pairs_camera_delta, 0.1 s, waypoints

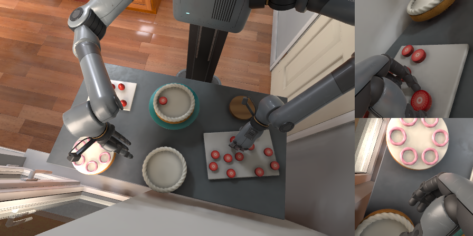R -180 121 621, 62 60 51, -56 -11 82, 46, tips 17 16 123, 26 78 125, 6 78 125, -15 78 121. L 253 100 773, 0 32 95, 57 -78 26, 18, tips 17 -22 124, 25 -68 125, 6 -44 74, -13 -40 66. Base. Camera 1614, 0 -33 -95

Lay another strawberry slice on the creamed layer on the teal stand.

R: position x=+0 y=+0 z=+0 rotation rx=+0.1 ry=-0.1 rz=-0.4 grip=-1 thumb thumb_x=+0 thumb_y=+0 thumb_z=+1 index index_x=+0 index_y=+0 index_z=+0 middle middle_x=+0 middle_y=+0 middle_z=+1 ring ring_x=+0 ring_y=-1 ring_z=+0 | L: position x=-1 y=-5 z=-17 rotation rx=+0.0 ry=-0.1 rz=-0.5 grip=-14 thumb thumb_x=+0 thumb_y=-6 thumb_z=-1 index index_x=+0 index_y=+6 index_z=-1 middle middle_x=+0 middle_y=+0 middle_z=-2 ring ring_x=+0 ring_y=+0 ring_z=-2 | base forward=+0 left=+0 turn_left=+0.1
